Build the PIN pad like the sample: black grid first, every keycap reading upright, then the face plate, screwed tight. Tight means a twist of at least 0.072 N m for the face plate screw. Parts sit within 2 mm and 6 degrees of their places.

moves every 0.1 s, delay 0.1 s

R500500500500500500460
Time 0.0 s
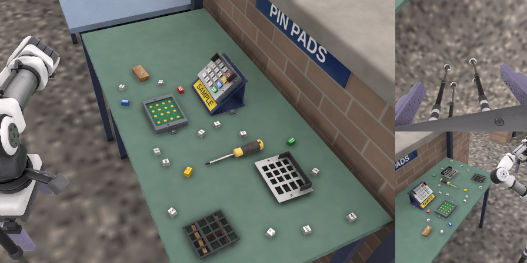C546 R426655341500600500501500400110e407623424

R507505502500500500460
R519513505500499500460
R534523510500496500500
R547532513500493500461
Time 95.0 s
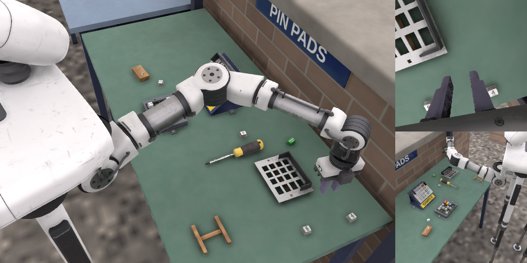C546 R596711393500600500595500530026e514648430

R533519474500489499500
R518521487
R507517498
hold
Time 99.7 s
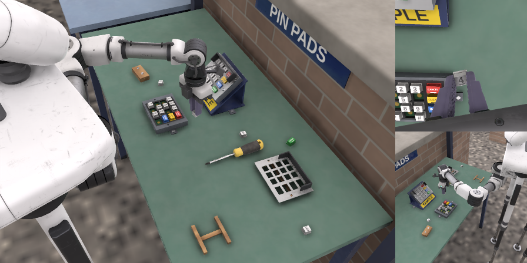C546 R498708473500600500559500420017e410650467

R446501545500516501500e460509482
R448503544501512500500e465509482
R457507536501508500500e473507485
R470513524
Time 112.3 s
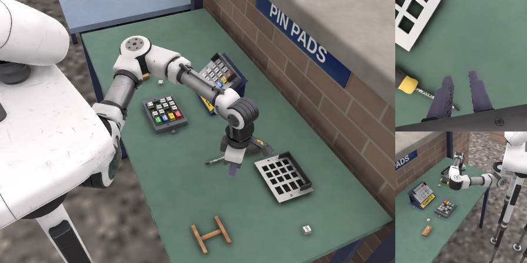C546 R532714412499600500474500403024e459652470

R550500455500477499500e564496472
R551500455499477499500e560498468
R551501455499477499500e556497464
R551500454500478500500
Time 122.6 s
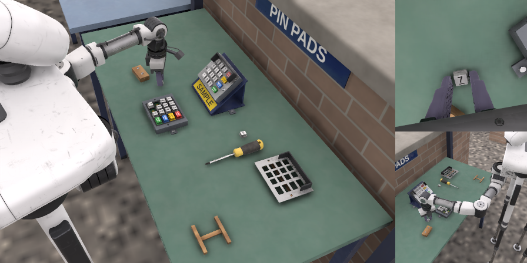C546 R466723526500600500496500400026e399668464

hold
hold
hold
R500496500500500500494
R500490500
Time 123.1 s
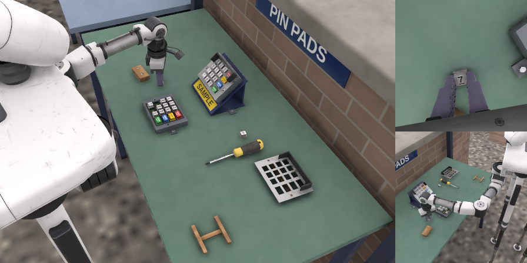C546 R466723526500600500496500400017e399668464

R500482493500496500500
R500475481500490500500e491484495
R499474466499484500500
R499480451499479500500
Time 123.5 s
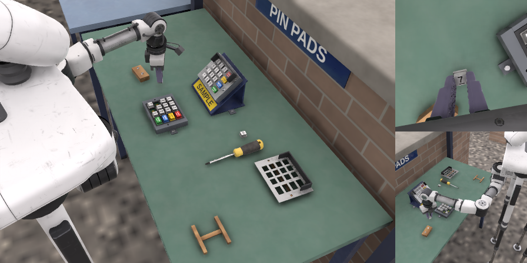C546 R466715521500600501505501400017e397665463

R499490442499477500500
R499496440499477500500e474499483
R499502450498482500500e480498486
R499507465498489500500
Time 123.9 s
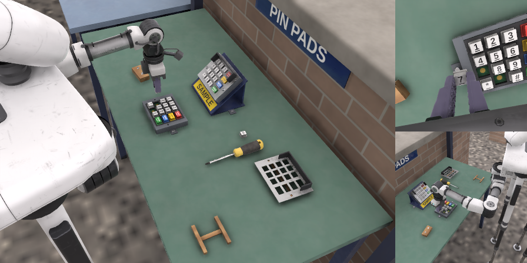C546 R465711499500600501535501406017e387662457

R500509481
hold
hold
R500500500
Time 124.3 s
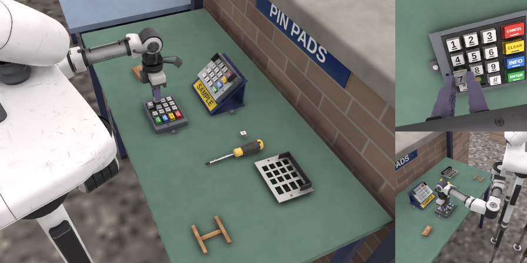C546 R465713493500600500540500409017e384662455

hold
R500502500
R499507500
R499512500
R499511500
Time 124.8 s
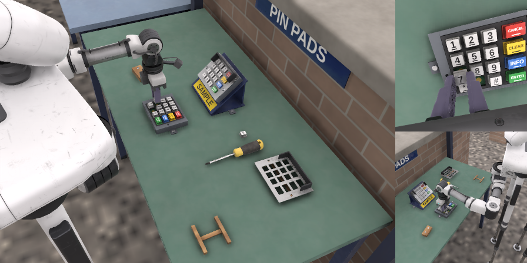C546 R465715493499600500540500408017e384663455

R499508500
hold
hold
R500500500
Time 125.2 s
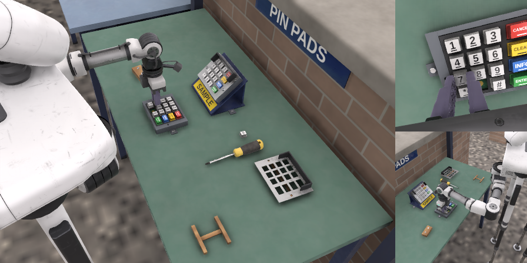C546 R465718493500600500540500408017e383665454

hold
hold
R500500500500500500510
R500500500500500500507
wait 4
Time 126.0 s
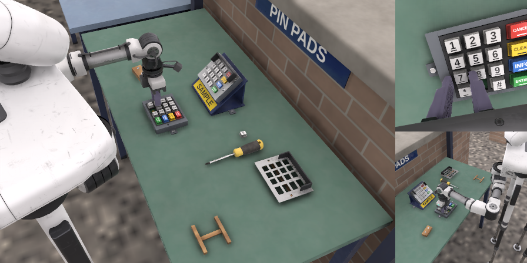C546 R465718493500600500540500408024e383665454

R500496500
R501490500
R509487496
R524490489500501500500
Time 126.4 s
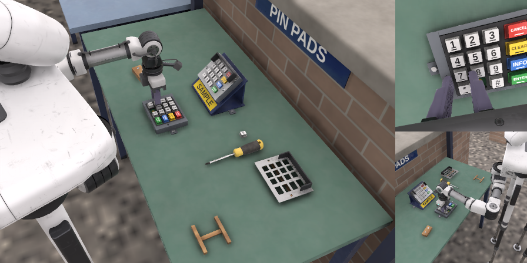C546 R465715493500600500540500408024e383664454

R542494481500502500500e528493519
R555498476500503500500e538493524
R562501473500503500500e546495526
R565502471500503500500e553498526
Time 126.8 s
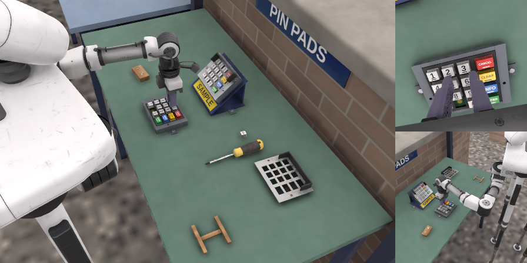C546 R482713485499600500538500407024e393662461

R565502471500503500500e556498523
R565501471500503499500e558497519
R565502471499504499500e560498515
R565501471499504499500
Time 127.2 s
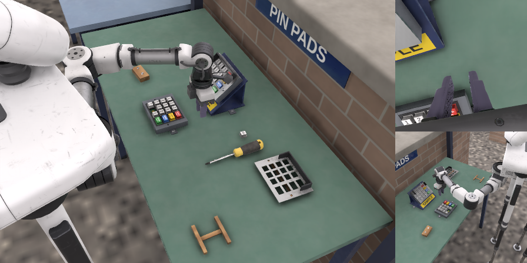C546 R508714473500600500534500406024e415661470

R564503472500503500500
R562505473500503499500
R552508477e553501499
R535513485500501499500e535504498
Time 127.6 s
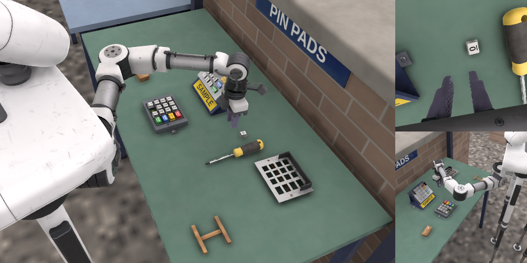C546 R534716462500600499529500404024e441661473

R518513493
hold
R501502500
hold
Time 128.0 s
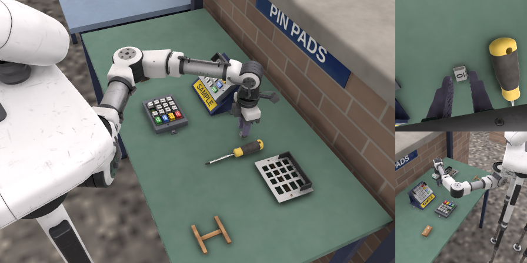C546 R540720459500600500529500404024e451663473

hold
R501502501500499500500
R501505501500498500500
R501508501500498500500
R500509500
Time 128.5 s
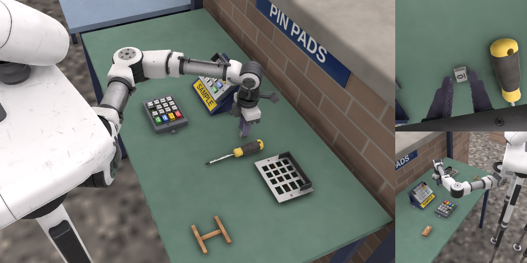C546 R541720459500600500530500405024e451663473

R500506500
hold
hold
R500500500500500500486
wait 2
